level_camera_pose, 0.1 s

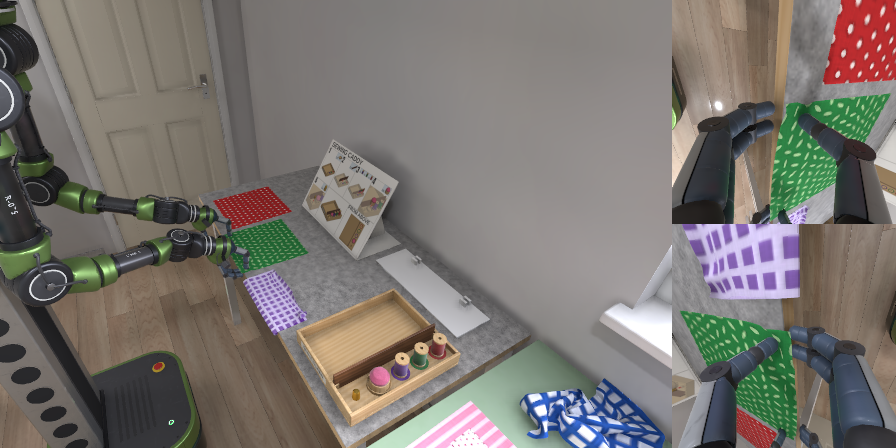R -306 832 975, 42 88 24, -76 48 -44, 11, tips 0 -15 143, 12 14 145, -12 13 145. L -411 835 1156, 40 89 24, 77 -46 44, 26, tips 0 24 144, 12 -18 146, -12 -18 146. Base. Camera 837, 0 56 83, 100 0 0
R423708494542588524424548456011t500500500i500500500m500500500 L397709539540589524577454544026t500500500i500500500m500500500 B500500500

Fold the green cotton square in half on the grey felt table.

R423709493545585527426552457010t500501500i500499500 L396709538545585527574447543021t500498501i500501501m500501501
